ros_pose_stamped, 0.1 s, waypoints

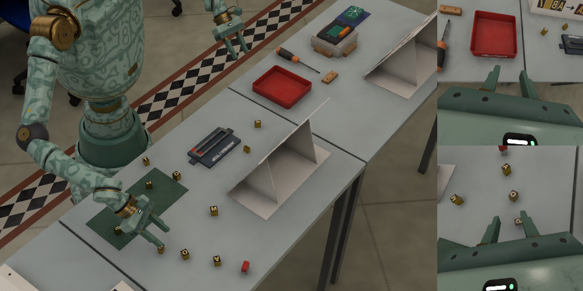R 549 -517 53, 69 10 -72, 15 -99 0, 43. L 431 285 111, 64 -30 -70, -42 -91 0, 42. Base. Camera 1149 -1353 1474, -31 62 -72, 90 43 -1
right_pose: {position: {x: 0.5494, y: -0.5174, z: 0.0532}, orientation: {x: -0.924, y: -0.071, z: -0.375, w: 0.028}}
right_gripper: {position: 0.0434}
left_pose: {position: {x: 0.4306, y: 0.2847, z: 0.1113}, orientation: {x: 0.901, y: -0.199, z: 0.376, w: 0.084}}
left_gripper: {position: 0.0420}
base: {forward: 0.0000, left: 0.0000, turn_left: 0.000}

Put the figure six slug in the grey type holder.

right_pose: {position: {x: 0.5468, y: -0.5238, z: 0.0521}, orientation: {x: -0.926, y: -0.043, z: -0.376, w: 0.016}}
left_pose: {position: {x: 0.4308, y: 0.2849, z: 0.1110}, orientation: {x: 0.901, y: -0.195, z: 0.378, w: 0.087}}
base: {forward: 0.0001, left: 0.0003, turn_left: 0.000}
